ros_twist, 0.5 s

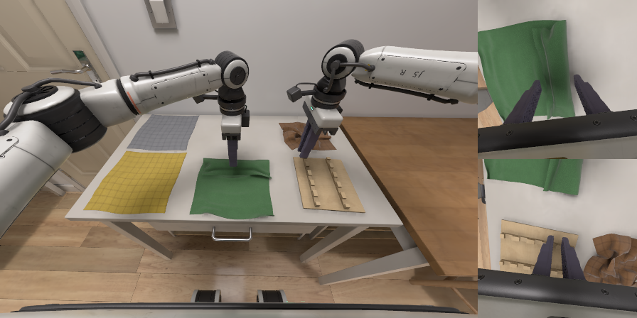R 509 -206 896, 0 0 -100, 100 -2 0, 16. L 515 18 875, 0 0 -100, 100 -2 0, 66. Base. Head 0 48. Camera 149 0 1260, 67 0 -74, 0 -100 0

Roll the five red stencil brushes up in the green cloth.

right_twist: {linear: {x: 0.000, y: 0.000, z: 0.000}, angular: {x: 0.00, y: 0.00, z: 0.00}}
right_gripper: {position: 0.016}
left_twist: {linear: {x: 0.002, y: -0.003, z: -0.048}, angular: {x: 0.00, y: 0.00, z: -0.02}}
left_gripper: {position: 0.066}
cmd_vel: {linear: {x: 0.000, y: 0.000}, angular: {z: 0.000}}
head: {pan: 0.00, tilt: 0.00}
